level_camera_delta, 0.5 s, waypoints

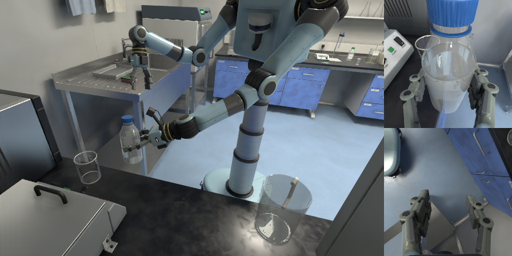R -223 330 914, 3 96 -28, -74 -16 -65, 60. L -216 439 619, -93 36 3, 6 9 99, 64. Camera 557, 2 51 86, 100 -4 0

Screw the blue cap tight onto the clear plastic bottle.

R482436452498422514500 L497493598497546489490
